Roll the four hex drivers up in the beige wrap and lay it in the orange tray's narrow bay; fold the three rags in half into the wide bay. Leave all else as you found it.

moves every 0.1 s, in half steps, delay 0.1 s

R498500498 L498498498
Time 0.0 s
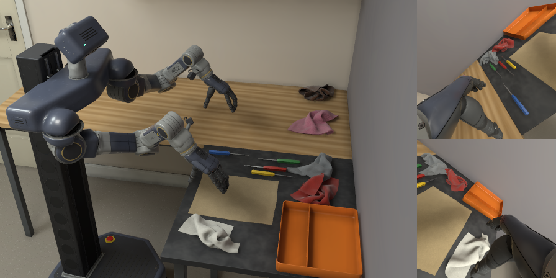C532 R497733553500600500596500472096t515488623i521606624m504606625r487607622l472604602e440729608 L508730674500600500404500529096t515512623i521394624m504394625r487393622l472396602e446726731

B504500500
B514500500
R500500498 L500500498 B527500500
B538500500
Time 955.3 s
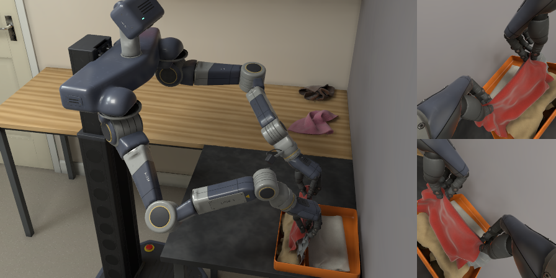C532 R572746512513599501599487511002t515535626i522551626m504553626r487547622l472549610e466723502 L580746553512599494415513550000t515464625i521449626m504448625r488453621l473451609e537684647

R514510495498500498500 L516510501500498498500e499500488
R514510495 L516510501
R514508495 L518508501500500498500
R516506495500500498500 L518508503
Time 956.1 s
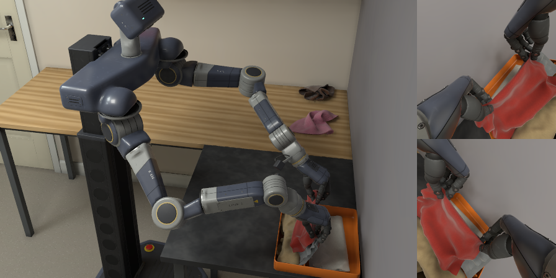C532 R579750511514599501598486512002t515535626i522551626m504553626r487547622l472549610e470722504 L587750551513599494414514550000t515464625i521449626m504448625r488453621l473451609e537686643

R517504493 L520506502500500498500
R516504495 L520506504
R516504495500500498500 L520504504500500498500
R518504495 L520504502
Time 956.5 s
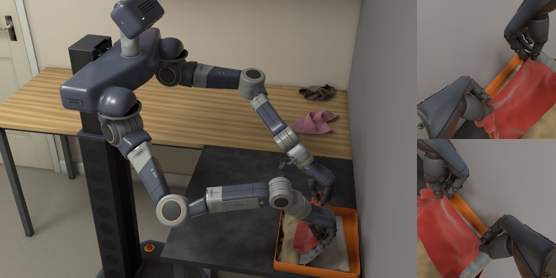C532 R583751510515599501598485512002t515535626i522551626m504553626r487547622l472549610e473720505 L591751550514599494415515550000t515464625i521449626m504448625r488453621l473451609e536687641

R519504493498500498500 L520504502
R517504493 L520504502500500498500
R518502495 L520504502
R518500495 L520504502
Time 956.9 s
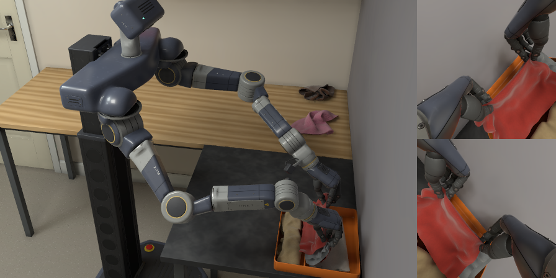C532 R587752509516599501598484512002t515535626i522551626m504553626r487547622l472549610e476718506 L596752549515599494415516550000t515464625i521449626m504448625r488453621l473451609e536689638

R510500497 L512502505500500498500
hold
L500500506
hold
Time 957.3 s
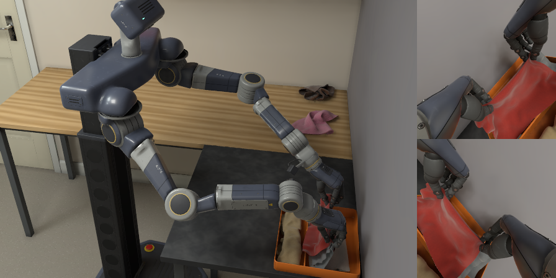C532 R590752509516599501598484512002t515535626i522551626m504553626r487547622l472549610e479717507 L598752549515599494415516550000t515464625i521449626m504448625r488453621l473451609e535689637

hold
hold
hold
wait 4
R504506496498502498500 L506504504
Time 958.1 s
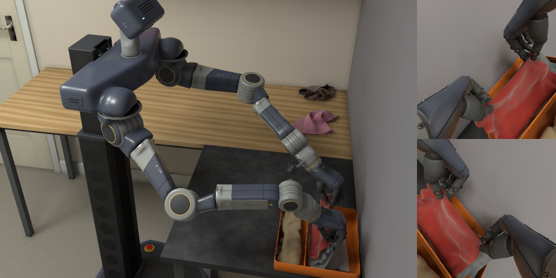C532 R590752509516599501598484512002t515535626i522551626m504553626r487547622l472549610e479717507 L598753549515599493415517550000t515464625i521449626m504448625r488453621l473451609e535689636

R511510493 L514510501500500498500
R513512493498500498500 L516512501
R512512495 L514512503498500498500
R510512495498500496500 L514514503498500496500
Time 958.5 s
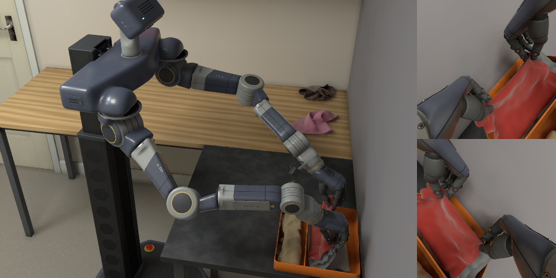C532 R592754508517599500598483512002t515535626i522551626m504553626r487547622l472549610e480716508 L600754548516599493415517550000t515464625i521449626m504448625r488453621l473451609e535691634

R508512495 L512514503
R508514495 L512514503500500496500
R508514495498502496500 L512514503
R508514495 L510516503500500496500
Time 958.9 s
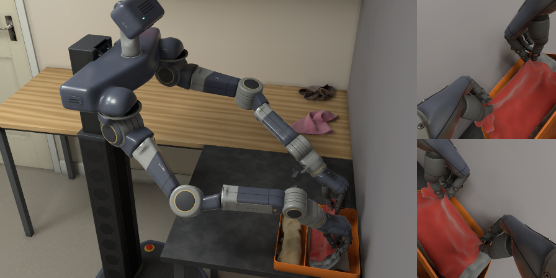C532 R595757507519598500598481512002t515535626i522551626m504553626r487547622l472549610e483716510 L603757547518598492416519550000t515464625i521449626m504448625r488453621l473451609e533693632

R506516496498500498500 L510516505500498496500
R506514496498500496500 L508516505500500496500
R506516496 L508516507500500496500
R504518496498500496500 L508518507500500496500
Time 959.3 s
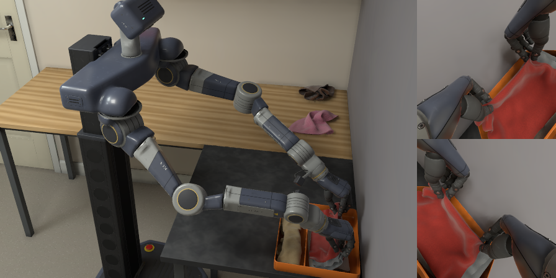C532 R597760506521598500597479512002t515535626i522551626m504553626r487547622l472549610e484716512 L605761547520598492416521550000t515464625i521449626m504448625r488453621l473451609e532695629

R504516498 L506518504500500496500
R502516498498502498500 L506516504
R502514496498502496500 L506514506498500496500
R502514498 L504514506
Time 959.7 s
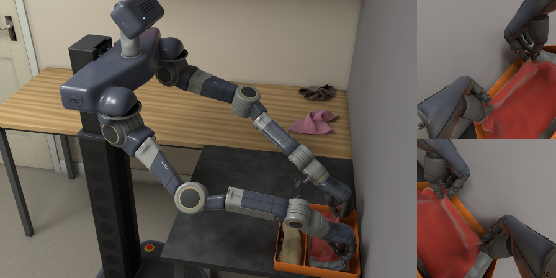C532 R599764506523597499597477512002t515535626i522551626m504553626r487547622l472549610e485716514 L607764546522597492416523550000t515464625i521449626m504448625r488453621l473451609e530698626

R500512500498500498500 L503514508
R498506500 L501508508500498498500
hold
hold
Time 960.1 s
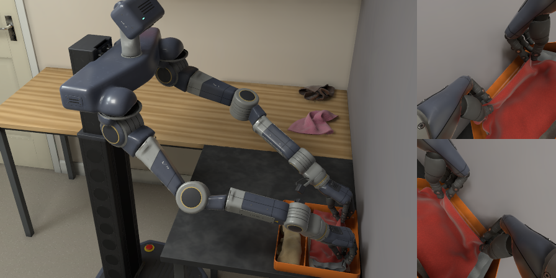C532 R600767506525597499596476512002t515535626i522551626m504553626r487547622l472549610e486716515 L608767546523597491417525549000t515464625i521449626m504448625r488453621l473451609e529700624

hold
R498504498498500498500 L499504508500500498500
R498508498498500496500 L502510506500500496500
R498510500498500496500 L502512506500500494500
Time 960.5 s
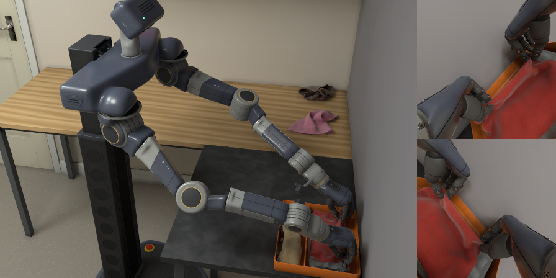C532 R600767506525597498596475512002t515535626i522551626m504553626r487547622l472549610e486716516 L608767546524597491417525549000t515464625i521449626m504448625r488453621l473451609e529700624

R498510500498500496500 L499510508
R498506500 L497506508500500498500
hold
L497500508500500498500
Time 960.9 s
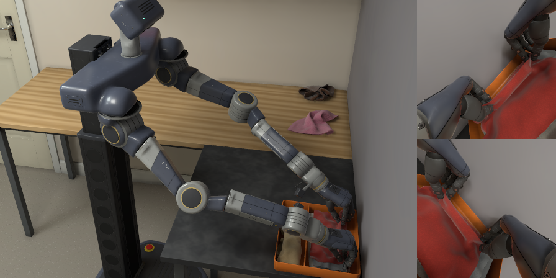C532 R601770506528596498595473513002t515535626i522551626m504553626r487547622l472549610e486717517 L609769546526596491417527549000t515464625i521449626m504448625r488453621l473451609e528701622

hold
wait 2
Li499508497
Rt501510496i499497498m500499498r500504500l499505500 Lt501492497i499502499m500499499r499495501l499495501
Rt500500498i499508500m500508499r500513500l499512501 Lt500502499i500490501m500491500r499485502l498489501
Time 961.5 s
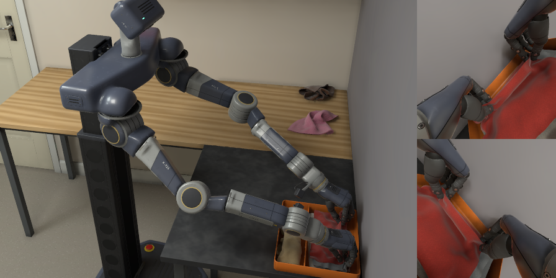C532 R601770506528596498595473512002t515535626i522551626m504553626r487547622l472549610e486717517 L609770546527596491418528549000t515464625i522449626m504448625r488453621l473451609e528701623

Rt500492499i499515500m500513500r500515500l500517500 Lt500509500i500486500m500487500r499483500l499482501
Rt500490499i499510498m500512499r501510500 Lt499511500i500484500m500487500r501489499l500488500
Rt500492500i500510499m500507500r501509500l501506499 L496498504i500491499m500493500r501492499l501494499
Rt500497500i500505500l501505499 Lt500503500i500497499l501496499
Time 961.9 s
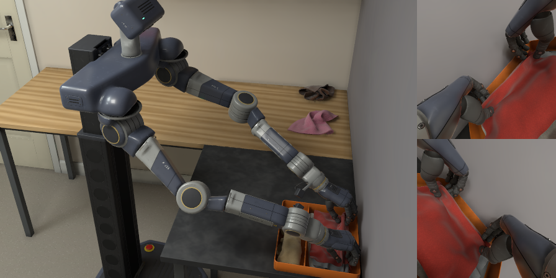C532 R601770505528596498595473512019t515530624i521562625m504565625r487562622l472565610e486717517 L609770547527596491417528549019t515470624i521436626m504436625r487437622l471435610e528701623

hold
Rl500502500 Li500501500
hold
Ri500499500
hold
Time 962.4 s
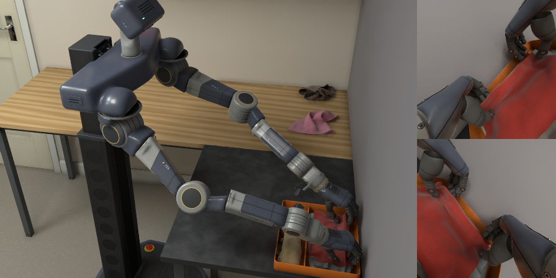C532 R601770505528596498595473512025t515527624i521567625m504567625r488567622l472569609e486717517 L609770546527596491418528549025t515473624i521433625m504433625r487433622l472431609e528701623

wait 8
R496496506 L493496508
R496494506 Le504492504
hold
L496496504
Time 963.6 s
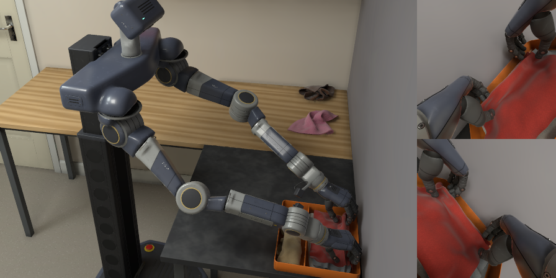C532 R600769506528596498595473512025t515527624i521566625m504567625r488567622l472569609e486718517 L609770547527596491418528549025t515473624i521433625m504433625r487433622l472431609e528700624

hold
hold
R498494504500500496500 L496494504498500498500
R500490504498500494500 L498492504498500494500
R498490502498500494500 L498490504499500492500
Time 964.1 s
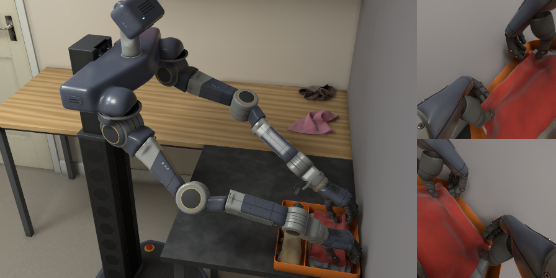C532 R601769506528596498595472512025t515527624i521566625m504567625r488567622l472569609e485718517 L609769547527596491418528549025t515473624i521433625m504433625r487433622l472431609e529700624

R500488502499500492500 L496488502498500494500
R498488502 L498488502498500496500
R498486502498500496500 L498488504498500496500
R498486502498500496500e496496494 L496486504500500496500
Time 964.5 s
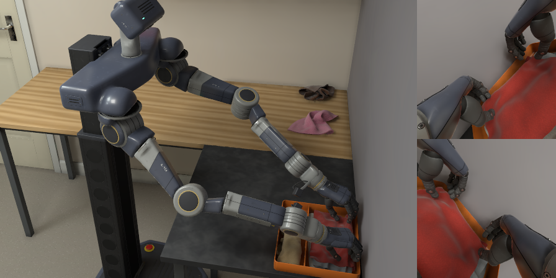C532 R601767506533594497594467513025t515527624i521566625m504567625r488567622l472569609e484720516 L610767547532594490419533549025t515473624i521433625m504433625r487433622l472431609e530699625

R496486504 L496486504500500496500
R496484504500500498500 L496486502
R496486502500500498500 L496486504
R496484502 L496484504498500498500
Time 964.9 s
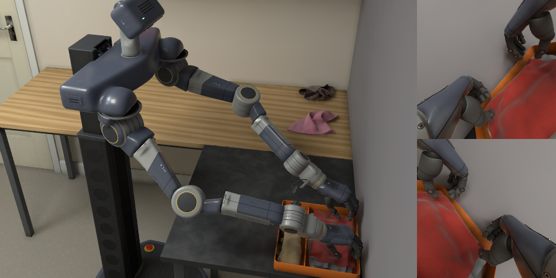C532 R601765506535594497593465513025t515527624i521566625m504567625r488567622l472569609e482720514 L610765547534593490420535549025t515473624i521433625m504433625r487433622l472431609e531697627

R496482504 L496482504
R494480504 L494480504500500500500
R492476503 L492478503502500502500
R488474505500500504500 L488476505502500504500
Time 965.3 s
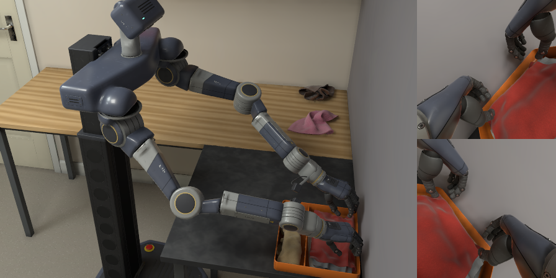C532 R601761506536593496593465513025t515527624i521566625m504567625r488567622l472569609e481720513 L609761547535593489420536549025t515473624i521433625m504433625r487433622l472431609e532696629

R484472505501500508500 L484474505501500508500
R484468505501500508500 L479470506501500510500
R481468507501500510500 L479468506501500510500
R484476505501500508500 L484476505501500508500e503480508
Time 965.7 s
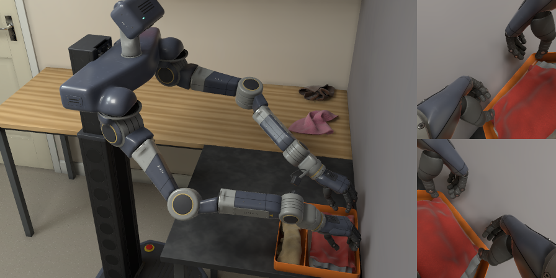C532 R598756506532595497594469513025t515527624i521566625m504567625r488567622l472569609e480719511 L606756548530595490418531549025t515473624i521433625m504433625r487433622l472431609e534692633

hold
hold
hold
hold
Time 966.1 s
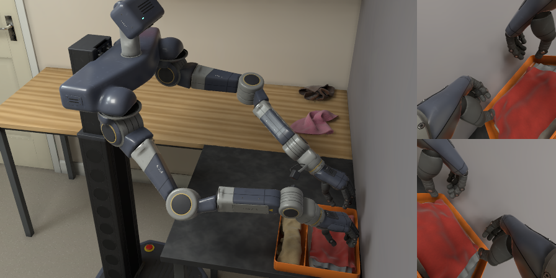C532 R596753507528596498595472512025t515527624i521566625m504567625r488567622l472569609e480718509 L605753548527596491417528549025t515473624i521433625m504433625r487433622l472431609e535689634

hold
hold
L500498500
hold
hold
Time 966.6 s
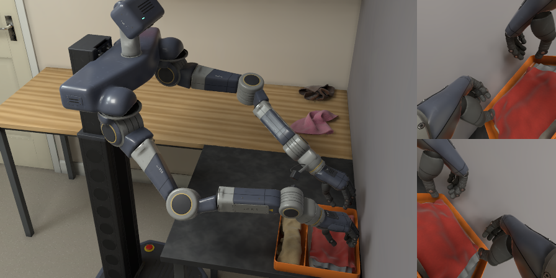C532 R596753507528596498595472512025t515527624i521566625m504567625r488567622l472569609e480718509 L605753548527596491417528549025t515473624i521433625m504433625r487433622l472431609e535689634

hold
R479484506502502502500 L479486508500500502500
R463472511502502506500 L463474515500500506500
R455470511501502508500 L457468517501498508500
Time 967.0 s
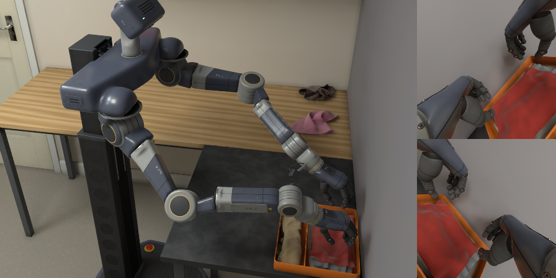C532 R594751507527596498596473511025t515527624i521566625m504567625r488567622l472569609e479719509 L602751548526596491417527549025t515473624i521433625m504433625r487433622l472431609e535688635

R453472510503502508500 L455470517501498508500
R453472508503502508500e477502480 L455474517501498508500e506476525
R453474506501502508500 L454476519501498508500e506476521
R452476504501502508500 L452476518501498508500e504480522
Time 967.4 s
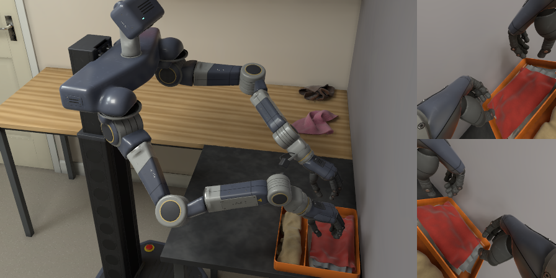C532 R583745509521598499597479510025t515527624i521566625m504567625r488567622l472569609e473720505 L592745552520598492415521548025t515473624i521433625m504433625r487433622l472431609e537683642

R449478506503502508500 L452476520501498508500e504480524
R450478504503502508500e479504490 L452478524501496508500
R448478502501502508500e477500492 L452480526501496508500
R446476500502504506500e475500490 L454478529501496508500
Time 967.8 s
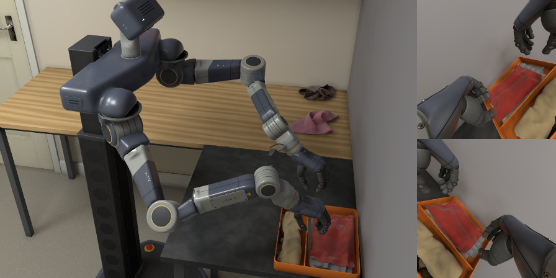C532 R572740509516599501598484507025t515527624i521566625m504567625r488567622l472569609e467722502 L582740556515599493413516546025t515473624i521433625m504433625r487433622l472431609e538678648

R444482500503504508500 L451482532501496508500
R442482496503504508500 L449480532501496508500
R442482494501506508500 L449482534501494508500
R440482493501506508500 L449484536501494508500
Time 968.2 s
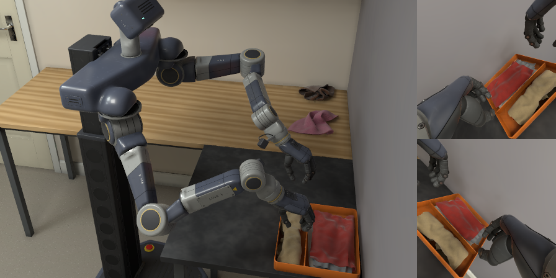C532 R560736508511599502599489504025t515527624i521566625m504567625r488567622l472569609e460724499 L571736563509599494410511543025t515473624i521433625m504433625r487433622l472431609e538674655

R442484494502504506500 L453486535502494506500
R464490497502502504500 L470490522
L489496509
hold
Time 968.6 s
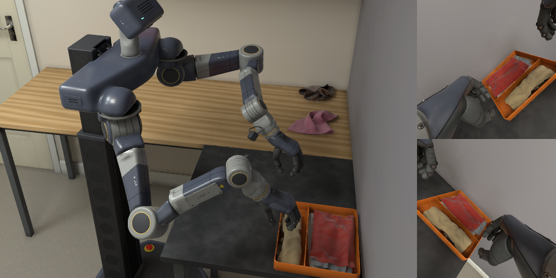C532 R550734507507600503600493501025t515527624i521566625m504567625r488567622l472569609e455726498 L563734569506600495409508540025t515473624i521433625m504433625r487433622l472431609e537672660

hold
R498498502
hold
R490494503500502500500t500492500i500509500m500508500r500508500l500509500 L491496511500500502500t500508500i500491500m500491500r500492500l500492500
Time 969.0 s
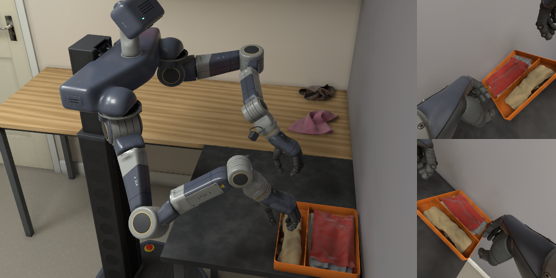C532 R550734507507600503600493501025t515527624i521566625m504567625r488567622l472569609e455725498 L563734569506600495409507540025t515473624i521433625m504433625r487433622l472431609e537672661

R477488508500506502500t500483500i500517500m500516500r500512500l500517500 L484490531500498502500t500517500i500483500m500483500r500484500l500483500
R467484512500508502500t500477500i500523500m500521500r500518500l499522498 L479484545502496502500t500523500i500477500m500479500r500478500l499478498e493480534
R463484513498508502500t500474500i500525500m500525500r500523500l500522495 L476482546t500526500i500475500m500475500r500479501l500478495
R463486511500506504500t500478499i500523499m500524500r500522500l500518493 L476484546502498502500t500522499i500478499m500477500r500477500l500482493
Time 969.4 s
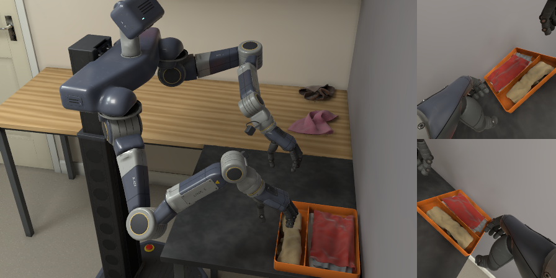C532 R545732509506600502600494496065t515507625i521587626m504586626r488584622l471590608e453726498 L560732575505600496408506539065t515493625i521412626m504414626r487413622l472410609e537670665

R465486511500506504500t500485498r500516499e488498495 L476486546502496502500t500515498
R465488509500508502500m500507499r500510499e486498495 L477488544r500491499
R465488511500506502500r500506499 L477490544502498502500
R465490511500506502500 L479492545502496502500i500499500m500499500
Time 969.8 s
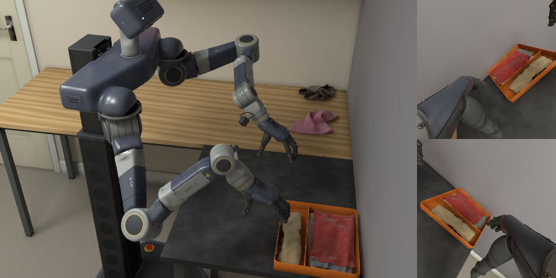C532 R538729511504600502600496491096t515488623i521605624m504606625r488605622l472602604e450727498 L555729585504600497407505537096t515512623i521395624m504394625r487394622l472396602e534667674

R465492511500506502500 L479492545
R465494511500506502500 L479494545500498500500
R465494513498506500500 L479494543500496500500e483490537
R465496513498506500500 L479496543502496500500e483488533
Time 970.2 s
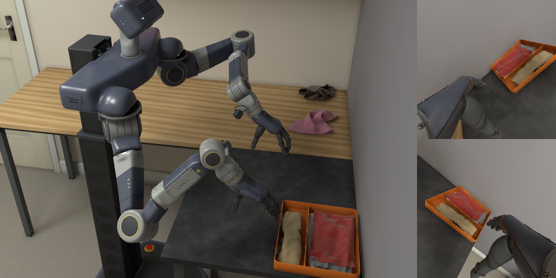C532 R530728513504600501599497486096t515487623i521606624m504606625r488607621l472602604e447729499 L550728595503600497406504535096t515512623i521395625m504394626r487393622l472396602e531666683

R465496511500506500500 L479496543e479488533
R465496513500506502500 L479496543502498500500
R465496515500506502500 L479496543500496500500
R467496516500504500500 L479498541500496500500
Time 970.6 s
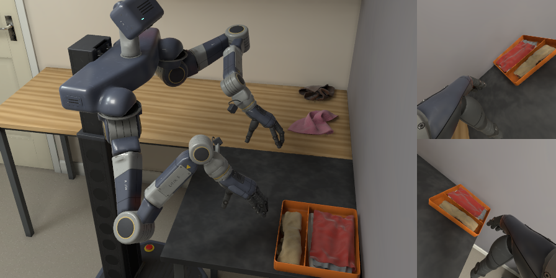C532 R523727516504600500598497482096t515487623i521606624m504606625r488607621l472602604e444731500 L546727604504600498405504532096t515512623i521395625m504394626r487393622l472396602e526664691

R467498516500504500500 L479498541e479526539
R465498515498506502500 L479498541502498500500e479534541
R465498515 L479498543502496500500e473512538
R467498516500504500500 L479500541502496500500
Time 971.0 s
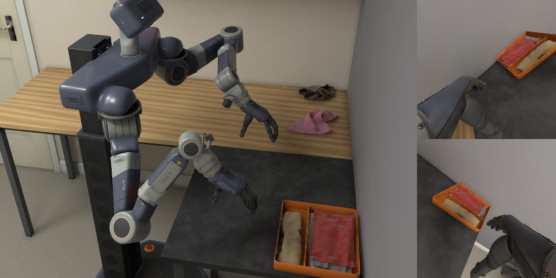C532 R515726519503600499597497478096t515487623i521606624m504606625r488607621l472602604e441733502 L542727613504600499405504530096t515512623i521395625m504394626r487393622l472396602e521667699

R467498516500506500500 L481498539
R473498512 L486498531500498500500
R485500507
L496500502
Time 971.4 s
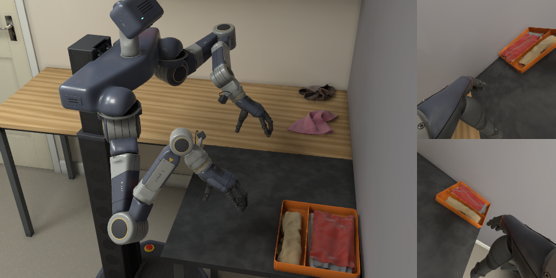C532 R509726522503600499597496475096t515487623i521606624m504606625r488607621l472602604e439735504 L538726620504600499404504528096t515512623i521395625m504394626r487393622l472396602e514667707

hold
hold
hold
L498498502
hold
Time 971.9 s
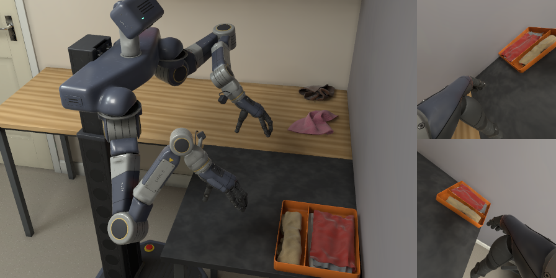C532 R509727522503600499597497475096t515487623i521606624m504606625r488607621l472602604e439735504 L538727620504600499404504528096t515512623i521395625m504394626r487393622l472396602e514668707

hold
hold
hold
R500500498 L498500500
hold
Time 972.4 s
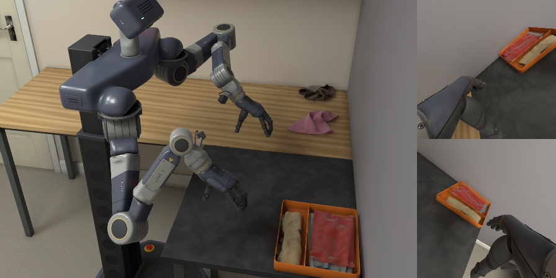C532 R509726522503600499597497475096t515487623i521606624m504606625r488607621l472602604e439735504 L538727620504600499404504528096t515512623i521395625m504394626r487393622l472396602e514667707

hold
hold
hold
hold
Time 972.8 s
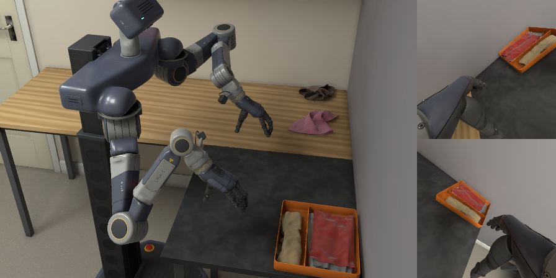C532 R510727521503600499597497475096t515487623i521606624m504606625r488607621l472602604e439735504 L538727620504600499404504528096t515512623i521395625m504394626r487393622l472396602e514668707

hold
hold
hold
hold
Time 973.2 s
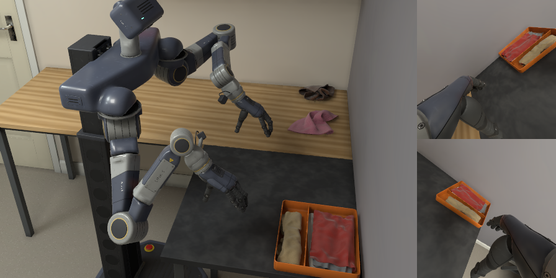C532 R510727521503600499597497475096t515487623i521606624m504606625r488607621l472602604e439735504 L538727620504600499404504528096t515512623i521395625m504394626r487393622l472396602e514668707

hold
hold
hold
hold
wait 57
done
